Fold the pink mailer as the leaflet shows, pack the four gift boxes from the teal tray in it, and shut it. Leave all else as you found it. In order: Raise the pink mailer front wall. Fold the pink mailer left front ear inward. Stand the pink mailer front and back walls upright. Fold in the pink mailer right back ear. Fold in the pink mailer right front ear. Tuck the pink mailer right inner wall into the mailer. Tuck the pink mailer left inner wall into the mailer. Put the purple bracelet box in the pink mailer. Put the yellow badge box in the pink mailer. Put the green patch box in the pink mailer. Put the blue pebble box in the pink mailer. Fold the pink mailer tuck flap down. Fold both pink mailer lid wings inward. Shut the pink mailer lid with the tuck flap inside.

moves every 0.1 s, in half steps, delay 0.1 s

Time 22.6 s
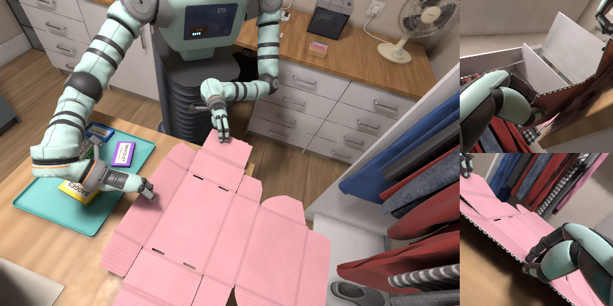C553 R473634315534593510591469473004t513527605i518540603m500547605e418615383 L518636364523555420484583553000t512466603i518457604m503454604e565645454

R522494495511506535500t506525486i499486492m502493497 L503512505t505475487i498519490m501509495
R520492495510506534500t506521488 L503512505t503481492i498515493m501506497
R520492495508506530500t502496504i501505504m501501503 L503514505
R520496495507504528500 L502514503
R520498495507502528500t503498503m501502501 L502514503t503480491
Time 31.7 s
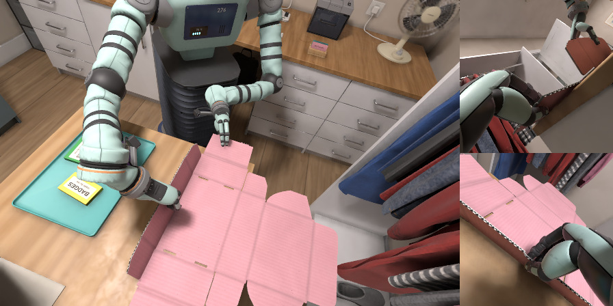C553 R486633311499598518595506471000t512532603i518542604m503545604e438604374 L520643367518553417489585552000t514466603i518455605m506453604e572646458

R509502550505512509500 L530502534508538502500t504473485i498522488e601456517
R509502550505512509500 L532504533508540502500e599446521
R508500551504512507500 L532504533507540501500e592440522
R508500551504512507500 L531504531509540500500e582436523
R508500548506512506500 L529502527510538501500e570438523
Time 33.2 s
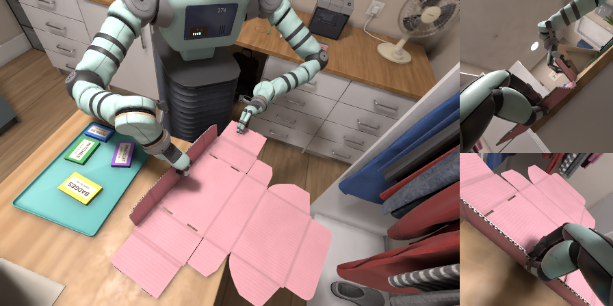C553 R489632334493597523586518452000t512532603i518542604m503544604e421612380 L534643382467559426525581553000t516466603i517455605m505454603e611622471

Le472562541
Le466566542
Le463558537
Lt500473485e463550532
Le464542525
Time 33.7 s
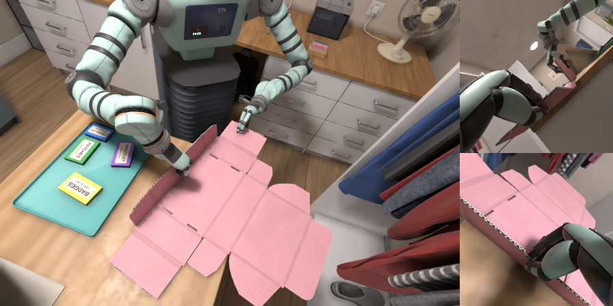C553 R489632335493597523586518452000t512532603i518542604m503544604e421612380 L534643382466559427525581554000t515466603i517455605m505454603e604637481

Le466534521
Le469530518
Le468528516
Rt506528485i498484491m502486492 Le467526514
Le464526513
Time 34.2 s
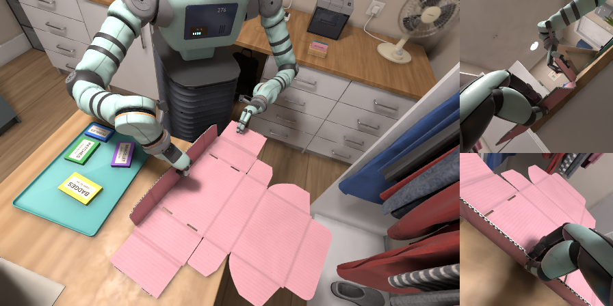C553 R489632335493597523586518452000t512532603i518542604m503544604e422612380 L534643382466559427525581554000t515466603i517455605m505453603e593648488

L501502502e458528512
Le454526512
hold
Lt499473486i499522487m499509496e491504500
hold
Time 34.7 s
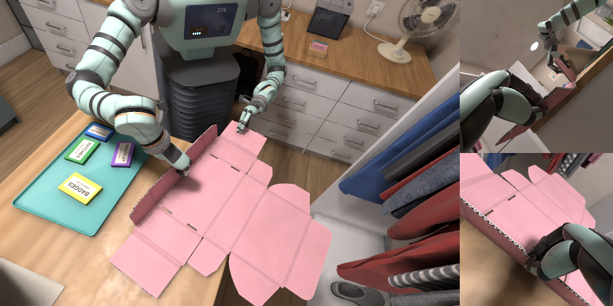C553 R489632334493597523586518452000t513532603i518542604m503544604e422612380 L534643382466559427525581554000t515466603i517455605m505454603e582654491

hold
hold
Lt500486494i500512495m499505498
Lt501500500i500501500m500501500
Lt500501500i499499500m500499500
Lt500501500i499499500m501498500
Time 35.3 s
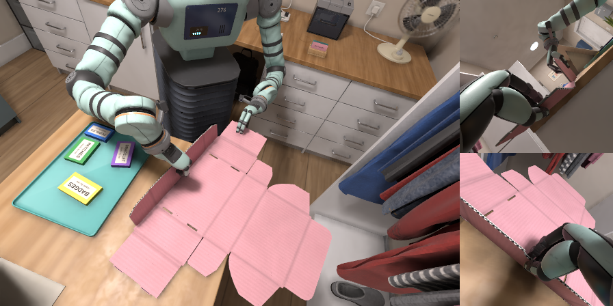C553 R489633335493597523586518452000t513532603i518542604m503544604e422612380 L534643382466559427525581554002t515468604i518454606m504453603e581655492

Lt499500499i500499499m501498500
Lt499501499i500498499m500497500
Lt499508500i500489499m500490501
Lt498513500i500484499m499488501
Li500487500m499491501
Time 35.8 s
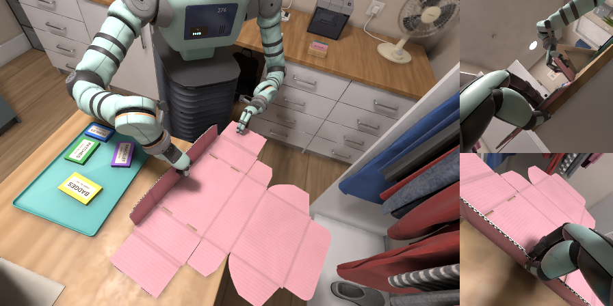C553 R489633334493597524586518452000t513532603i518542604m503543604e422612380 L534644382466560428525580555016t514474604i517446605m505446604e581655492

Lt499506501i501495501m499497501
Lt500501501i501501501m499499501
Rt504528485i498485492
L505498513
L514498533
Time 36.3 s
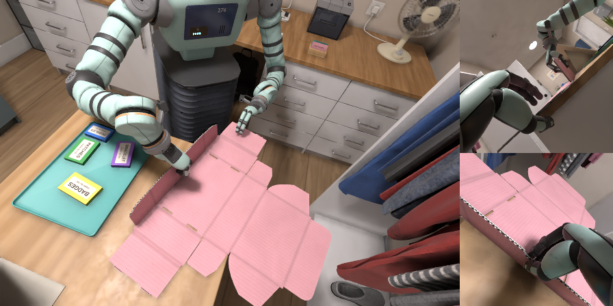C553 R489633335493597524586518452000t513532603i518542604m503544604e422612380 L534644383466560428525580555030t513482605i518439605m504439605e581655491

L522496547
L526498550
L519484538502502495500t500496500i500501500m500501500
L509460516508508486500t500492498i499504499m500502499
L495446498514512481500t500497500i500504500m500504500
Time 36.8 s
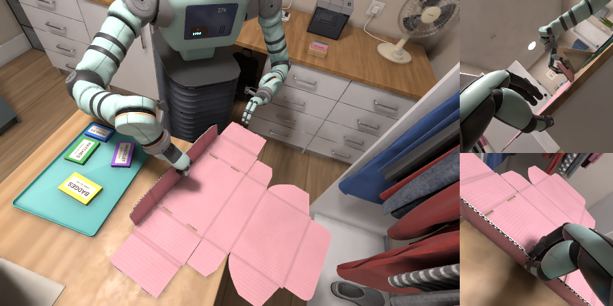C553 R489633335493597523586518452000t513532603i518542604m503544604e422612380 L539641393467562429528578556027t513480605i518440605m503440605e587652502

L481446490515512478500t500493498i500504499m500503499
L469452485515510478500t500500501i500500501m500501500
L460460481513510479500t500498500i500501500m500501500
L453468478513512479500t501491497i500507498m500504499
L451476477515512478500t500499500i500504500m500504500
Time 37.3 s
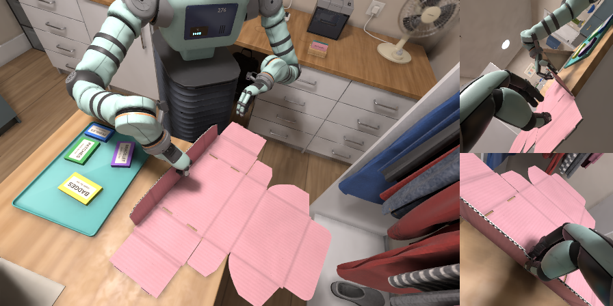C553 R489633335493597523586518452000t513532603i518542604m503544604e422612380 L531629390474577442549562561019t513475604i518444605m504443605e594646482

L461482483511510482500t500496499i500502500m500501500
L483490494t501486496i499508498m500504499
Lt500502500i500499500m500499500
L501498502500500500500t501494498i500505498m500503499
Rt503528486m501485491 Lt499510503i501496502m500500501
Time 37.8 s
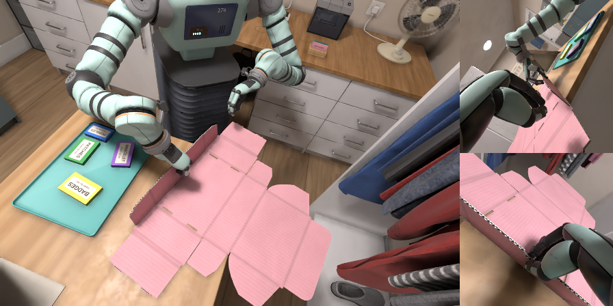C553 R489633334493597523586518452000t513532603i518542604m503544604e422612380 L525627387480583448558553562005t514466602i517450604m504447604e594639467

L499498503
L479496500502500495500t499506502i500496501m500498501
L444494495506498483500t500497500i500501500m500501500e454496443
L422500488507498476500t500499500m500502500
L420514483508498473500t500496499m500501499
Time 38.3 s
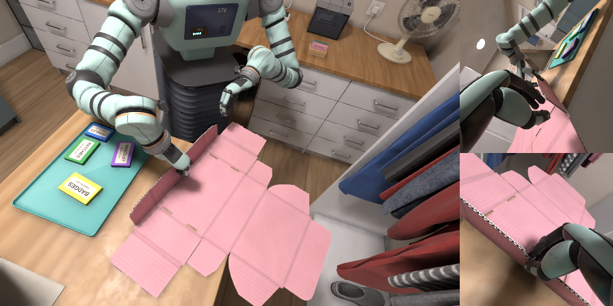C553 R489633334493597523586518452000t513532603i518542604m504543604e421612380 L517627385487586451562545564010t513471604i518449605m504447605e589639461

L435530479508498473500t501489497i499507498m500504499
L460544477507498476500t500501500i500501500m500501500
L483548478504498482500t500496499i500504499m500502500
L498544480501498490500t499504502i500499501m500500501
L514530481502500495500t500499500i500501500
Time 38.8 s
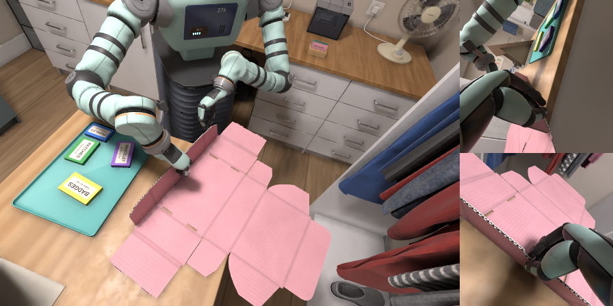C553 R489633334493597523586518452000t513532603i518542604m504543604e422612380 L506638379508590456569527567002t513466603i518453604m504450604e575636448

L529510479502500499500t501488495i499508497m500504498
L540498478501500502500t500501500i500499500m500501500
L543494478t501494498i500503499m500502499
L541494470503500505500t500502501i500499500m500499501
L536494454507500512500t501495498i500504498m500502499
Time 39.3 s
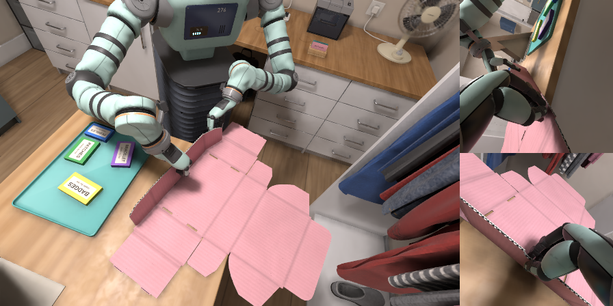C553 R489633334493597523586518452000t513532603i518542604m504543604e421612380 L515641373508590457569526568000t513463602i517454604m504452604e580635449

L526494440510500517500t501494498i500505498
L512494431513500523500t502490496i500508498m500503499
L493496435517500527500t501497499i500503499m500499500
L479496443518498529500t500503501i500499500m500498501
L471496457516498528500t500508503i500497501m500498502
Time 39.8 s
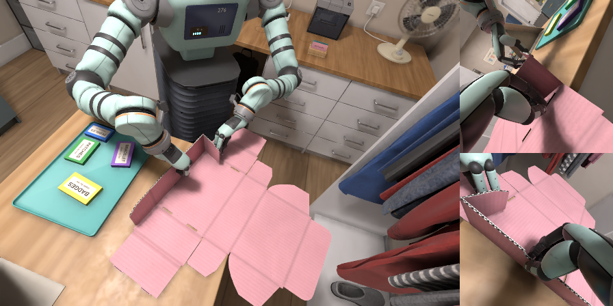C553 R489633334493597523586518452000t513532603i518542604m504543604e421612380 L517640356489595470563530571000t513462602i518455604m504454604e580627442

L465498469514500524500m500498502
L461498480510500517500e477480476
L463498491506500510500e485480481
L473498497502500508500e485492490
L487498501m500501500
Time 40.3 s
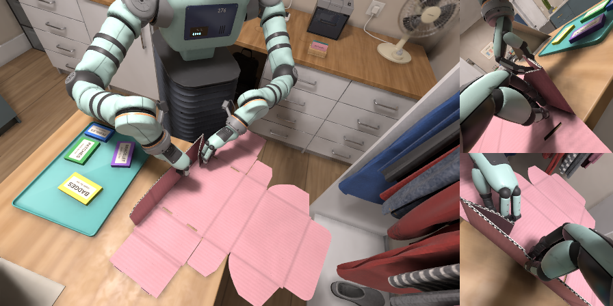C553 R489633334493597524586518452000t513532603i518542604m504543604e421612380 L507640349472594480557533575004t513469605i518453605m504452606e573622435

Li499499501
hold
hold
hold
hold
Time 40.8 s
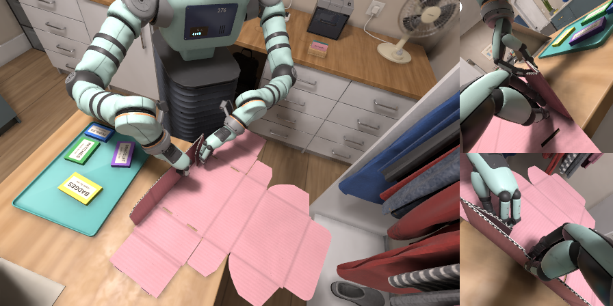C553 R489633334493597523586518452000t513532603i518542604m504543604e421612380 L506640349471593479557534575004t513469605i517452606m504453606e572622435

Li501499500
hold
hold
L516496507497500495500
L545494519491500484500i500500499
L556494535488500479500
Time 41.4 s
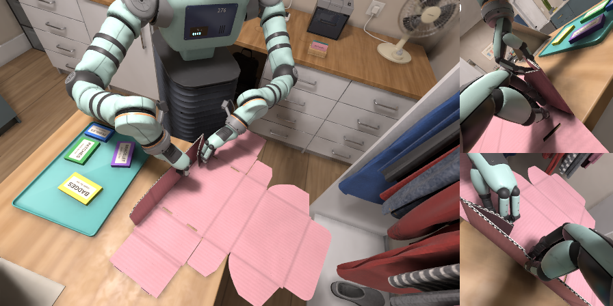C553 R489633334493597524586518452000t513532603i518542604m504543604e421612380 L509640350474594478558534574004t513469605i518452606m504453606e573622435

L551496550486500478500
L535498558486500478500
L516500562488500479500
L506500547491500484500i500500501
L501498522
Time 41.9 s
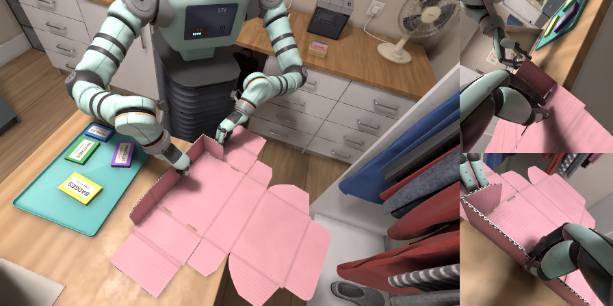C553 R489633334493597523586518452000t513532603i518542604m504543604e421612380 L519640364494594465564531570004t513469605i518452605m504453606e585626445

hold
L501498502
hold
hold
Le486514503
Le462540510
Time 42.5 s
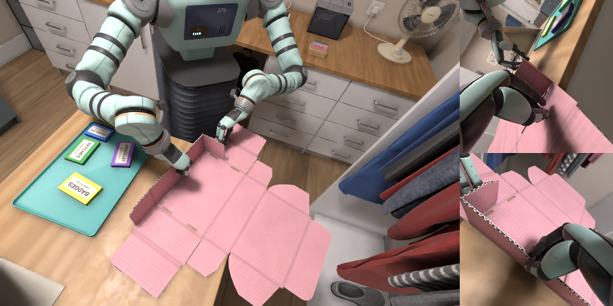C553 R489633334493597523586518452000t513532603i518542604m504543604e421612380 L519640365495593465565530570004t513469605i518452606m504453606e586627446

Le443554516
Le432554517
Le431546516
Le455526509
hold
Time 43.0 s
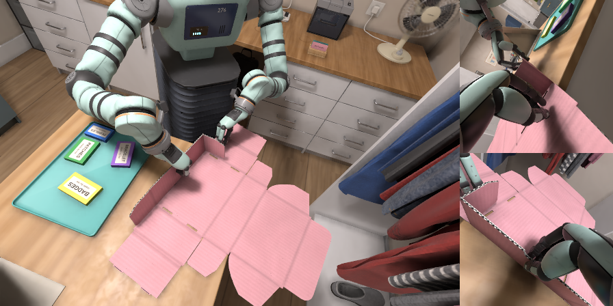C553 R489633334493597523586518452000t513532603i518542604m504543604e421612380 L519640365494593465565530570004t513469605i518452606m504453606e572640450

hold
hold
hold
Re491482496
Re477460492
Re477454492 L501498502
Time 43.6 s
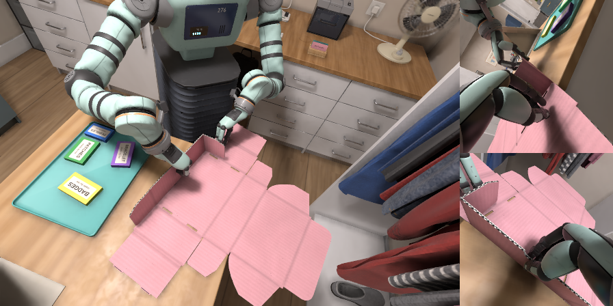C553 R489633334493597524586518452000t513532603i518542604m504543604e420610380 L519640365495593465565530570004t513469605i518452606m504453606e570641451

Rt504528485i498486493m500485490e483458494
hold
hold
R500506504500500500500 L506494503t500499500i500501500
R493504508493500492500 L530484508491498509500t500502500i500498500m500497500e539498517
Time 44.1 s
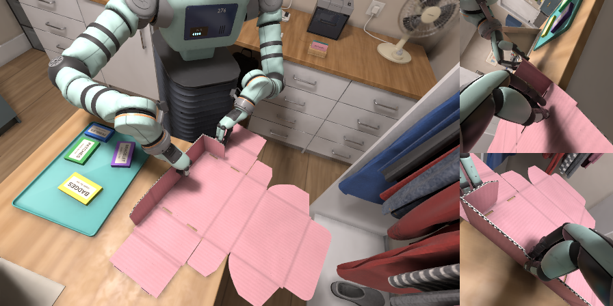C553 R489633334493597524586518452000t513532603i518542604m504543604e416601378 L519640365495593465565530570004t513469605i518452606m504453606e570641450

R484504513488500482500 L558474513482498521500m500498500e562506541
R481504515484500479500 L571472513479498528500t500505500i500495500m500495500
R479504516484498479500 L573478507479498528500t500502500i500499500m500499500
R479502516483498478500 L575486499480498525500t500505500i500495500m500495500
R479502516483500478500t503521490i499488494m500488492 L577492494480496525500t500501500i500499500m500498500
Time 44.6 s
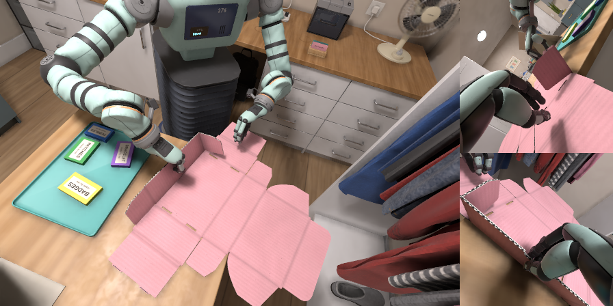C553 R486633336508599511587498451000t513532603i518543604m504544604e405606385 L533635367479585451556551565011t513473605i518449606m504449606e582644461

R483504514485500477500t501507497i499496498m500496498 L577498489479496528500t500506500i500494500m500494500
R486506512485498477500t500499500i501500500m500501500 L576506485478496526500t500501500i500499500m500499500e509510532
R488506511484498475500t501499500i503501500m500502500 L573516480478496526500t500506500i500494500m500494500e496514521
R489506509485500477500m500501500e480538539 L566526475478496526500t500501500i500499500m500499500e479516507
R494504506491500484500i501501500m500502501 L548544466482496521500t500506500i500494500m500494500
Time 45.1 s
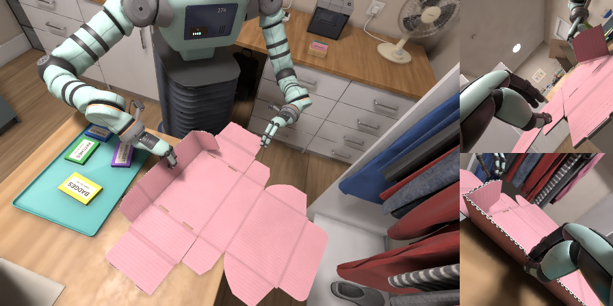C553 R482634339531595496584471454002t513529604i517544605m504544604e395615397 L553635362462566435539575554020t512477605i518444606m504444606e586646471

R497498504497500495500t500497500i501504500m501505501 L527554462488496516500t500505500i500495500m500495500
R499498503t500489500i501515500m500512501 L510536476493498508500
R501490502t499495501i500509501m500505501
R497454502502504503500t499493501i499509501m499507501
R494420497502508508500m499504500
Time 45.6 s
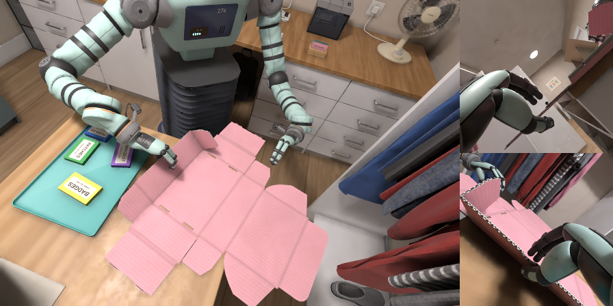C553 R481635339537593492582464455019t513522604i519554605m504553605e393618400 L560644355456554429528584546033t512483605i518438606m504438606e578649467

R514414483504512516500t500492500i500508500m499510500 L499498503
R539424467507516521500t500488500i500512500m500513500
R559454453510520522500t500484500i500516500m500517500
R570488449508520523500t500482500i500517500m500518500
R567524456505520522500t500483500i500517500m500518500
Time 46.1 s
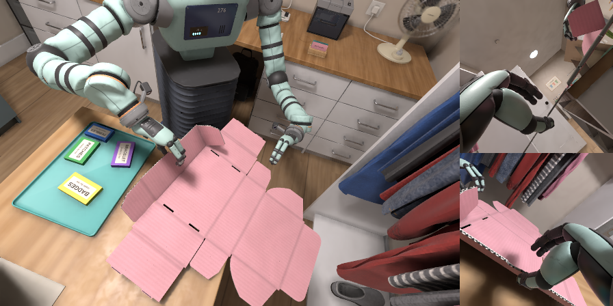C553 R488617332521598495579479443046t512509605i518568606m503568605e402601386 L560644355456554429528584547033t512483605i518438606m504437606e577649467

R557554463507520521500t500486498i500513499m500516499
R541574475506518519500i500509498m500510499
R527582487505514518500m500505500
R515576494501508511500
R509568500
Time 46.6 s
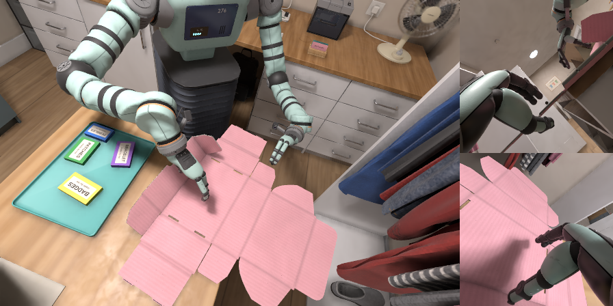C553 R501632322501600500571499429081t512491603i518586605m503589605e422603377 L560644355456554429528584547033t512483605i518438606m504437606e578649467

R504552503
R501536502
R499522503
hold
R498522501t502499500 L501500497
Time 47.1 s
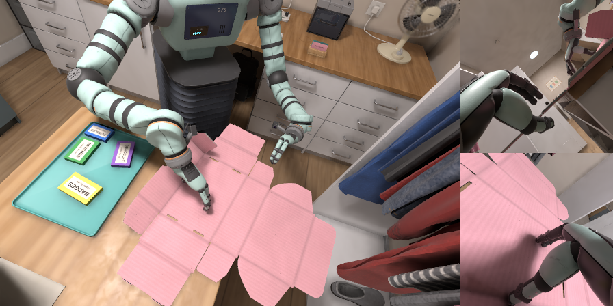C553 R502642322500600499570499428081t511490603i518586605m503590605e424608378 L560644356456554428528584546033t512483605i518438606m504437606e577649467

hold
Rm501500501
hold
Rt503500500 L498498497
L497498495
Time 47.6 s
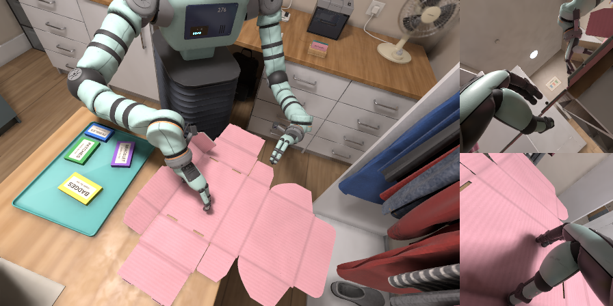C553 R502642322500600498570499428081t512489603i518587605m503589605e424608378 L560644356456554428528584546033t512483605i518438606m504437606e577649467

Rt503501500m501501501
hold
Rt503502500
Rt505502500
Rt504503500
Rt505504501
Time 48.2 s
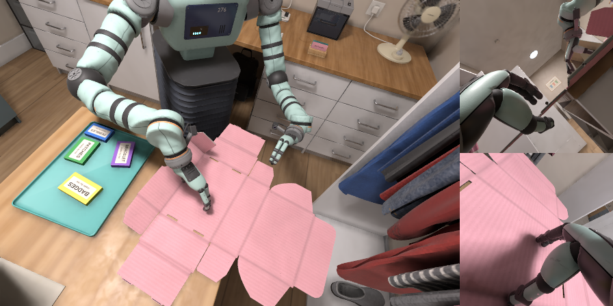C553 R502642322500600499570499428081t512489602i518587605m503590605e424608378 L560644355456554428528584546033t512483605i518438606m504437606e577649467

Rt505503501m501500502
Rt503503501
hold
Rt500501500
Rt500502500
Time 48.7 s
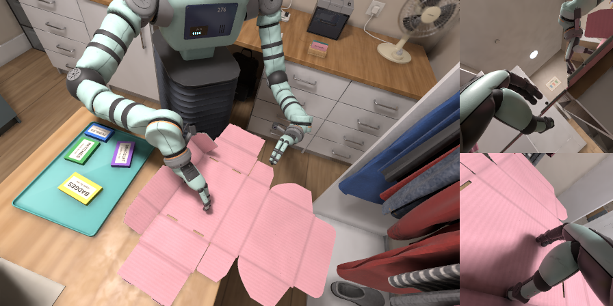C553 R502643322501600498570498428081t516492603i518587605m504590605e423609378 L560644355456554428528584546033t512483605i518438606m504437606e577649467

Rt499502500
hold
Rt498502500
hold
Rt497502500
hold
Rt497502500m500499501
Rt496502500
hold
Rm501499501
Rt496502500
Lt500498500i500502500m500502500
Rt495503500 L493500483500496500500
L484500463500492500500t500496500i500503500e488490475
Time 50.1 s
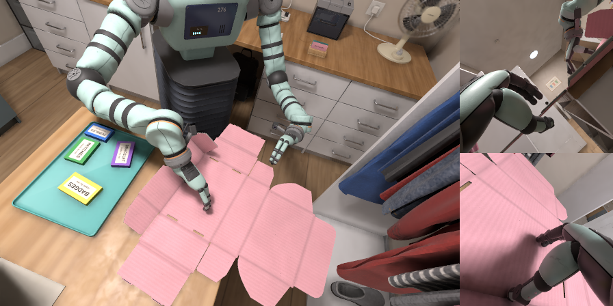C553 R502643322501600498569497428081t514492602i518588605m503590605e423609378 L560644355456554428528584547031t512482605i518439606m504438606e577649467

L479500454500492500500t500497499e494484469
L479502454500492500500t501491498i500506499m500503499e496482468
L486502471502494499500t500499500i500502500m500501500
Rm501498502 L496498489t500496499i500504499m500502499
Rt495502501 L501498497500498500500t500503501i500499500m500502500
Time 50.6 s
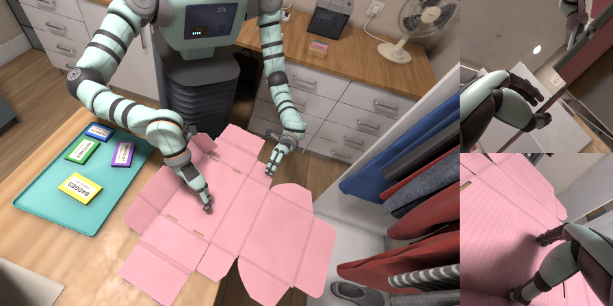C553 R502643322501600498569498428081t514493602i518588605m503590605e423609378 L555645345461555426525584548022t513477604i518443605m504441605e575645459

Lt500501500i500502500
Rt496502500 Lt500498500i500504500m500504500
Lt500496500m500504500
Rm502499501 Li500505500m500504500
Lt500497500i500504500m500504500
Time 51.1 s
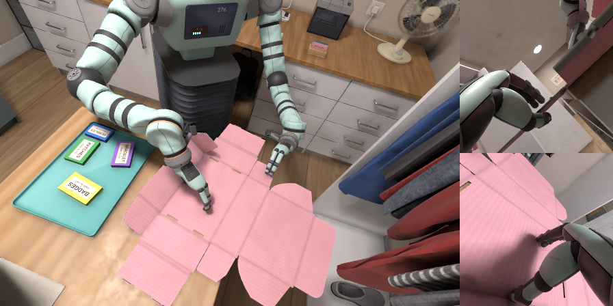C553 R502643322501600497569497428081t512493602i518588605m503590605e423609378 L556645345461554425525584548015t513475604i518448605m504445605e575645459

Rt498502500 Lt500497500i500504500m500504500
Lt500497500i500505500m500505500
Lt500497500i500505500m500505500
Lt500501500i500502500m500505500
Rt498502501 Li500500499m500505500
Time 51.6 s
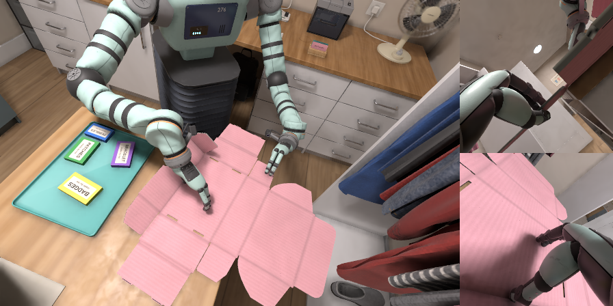C553 R502643322501600498569498428081t512493602i518588605m504590605e423609378 L556645345461554425525584548007t513472604i518453606m504452605e575645459

Rt499502501 Lt500497500i500503499m500500499
Lt501488497i499508498m500502499
Lt502481493i499512495m500504497
Lt502480492i499515494m500507497
Lt501484494i499515493m500508496
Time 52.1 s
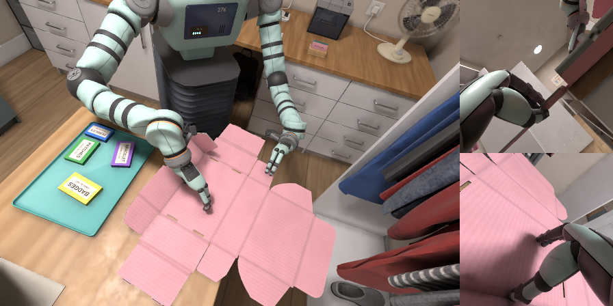C553 R502643322501600498569498428081t512493603i518588605m504590605e424609378 L556644345461554425524584548002t513468603i518454606m503452605e575645459

Rt500501500 L497492499501498493500t501486494
L496478500498498485500
Rm501499502 L491474500503498477500m501505498
L488474500511500471500
L487474501515500469500t501484493i493513494m500502499
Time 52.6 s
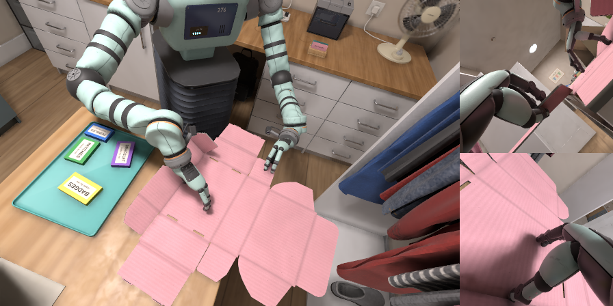C553 R502643322501600498569498428081t512493603i518588605m504589605e423609378 L555640345470559425534580550000t514469603i524457604m504457603e580644459

Rm500499501 L487476501515500469500
Rt501502500 L486476499515500469500
L486476499517498470500t504483494m500503499
L486476499518498471500
L481476499519498473500
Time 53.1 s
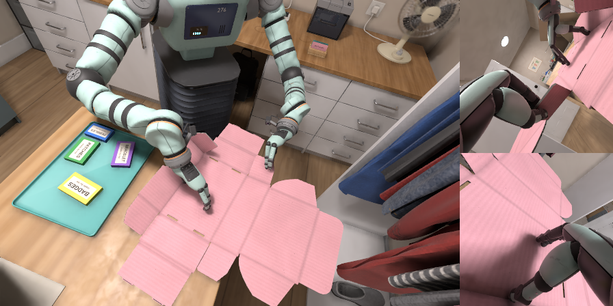C553 R502643322501600498570498428081t512492602i518588605m504589605e423609378 L552635344490576435553559561000t511468603i514457605m503457604e588635454

L479476500521498472500
Rt502502501 L478478498522498474500t505482492
Rm499500502 L476478498522496474500
L477478499522496474500
Rt503502501 L477482499521496477500t504482493i502515494
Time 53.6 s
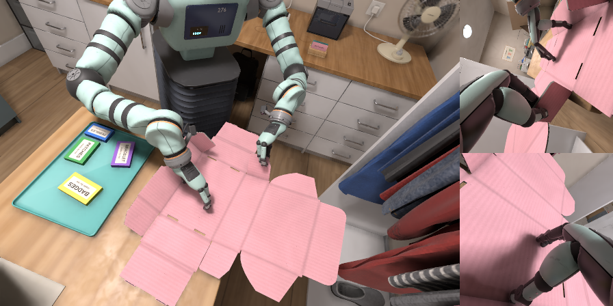C553 R502643322501600497570497429081t512491603i518588605m505588605e423609378 L548631344512587452563531571000t512467604i514456605m503457604e586626444

Rm498502501 L474484499521494479500
Rt504502500 L472486499522492481500
Rm497503501 L469490499522490481500
L469492499522490481500
Rm497504501 L468492500522492483500t502481492m501501500
